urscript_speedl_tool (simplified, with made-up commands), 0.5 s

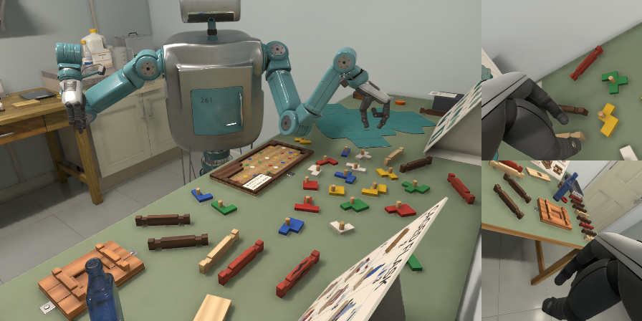R -486 335 952, 0 100 0, 20 0 -98, 12, tips 15 28 125, 15 65 126, 7 43 74. L 411 370 1011, 0 100 -2, -97 1 25, 12, tips 15 -28 124, 15 -66 125, 6 -43 74. Base. Camera 1310, -1 43 90, 100 3 0

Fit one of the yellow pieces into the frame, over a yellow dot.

right: speedl(in_tool([0.000, 0.000, 0.000, 0.00, 0.00, 0.00]), a=5)
right: rq_move(223)
right: set_thumb([0.000, 0.000, 0.000])
right: set_index([0.000, 0.000, 0.000])
right: set_middle([0.000, 0.000, 0.000])
left: speedl(in_tool([0.046, -0.110, 0.150, -0.01, -0.01, 0.11]), a=5)
left: rq_move(225)
left: set_thumb([0.000, 0.000, 0.000])
left: set_index([0.000, 0.000, 0.000])
left: set_middle([0.000, 0.000, 0.000])
set_base([0.000, 0.000, 0.000])
